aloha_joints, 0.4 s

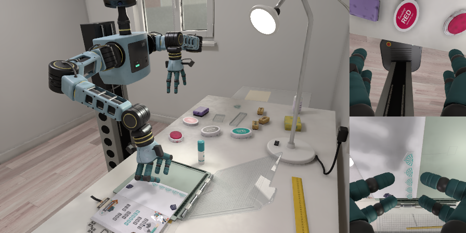R joints 102 89 -121 86 -92 55 100, 450 -566 40, 27 -6 -96, 20 98 -1, 29, tips 19 -23 109, 19 23 109, -19 22 109, -19 -22 109. L joints 86 5 -78 102 -91 102 7, 341 -69 194, 0 0 -100, 0 -100 0, 112, tips 19 66 131, 19 -66 131, -19 -66 131, -19 66 131. Torso joints 624. Camera 740 -1108 535, -34 84 -41, 94 35 -6
[1.508, 0.082, -1.360, 1.778, -1.590, 1.785, 0.117, 1.00, 0.019, 0.066, 0.131, 0.019, -0.066, 0.131, -0.019, -0.066, 0.131, -0.019, 0.066, 0.131, 1.781, 1.548, -2.120, 1.508, -1.604, 0.956, 1.750, 0.26, 0.019, -0.023, 0.109, 0.019, 0.023, 0.109, -0.019, 0.022, 0.109, -0.019, -0.022, 0.109, 0.624]

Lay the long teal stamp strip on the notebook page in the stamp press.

[1.508, 0.082, -1.360, 1.777, -1.591, 1.785, 0.117, 1.00, 0.019, 0.066, 0.131, 0.019, -0.066, 0.131, -0.019, -0.066, 0.131, -0.019, 0.066, 0.131, 1.868, 1.685, -1.964, 1.652, -1.670, 1.200, 1.758, 0.26, 0.019, -0.023, 0.109, 0.019, 0.023, 0.110, -0.019, 0.023, 0.109, -0.019, -0.023, 0.109, 0.624]
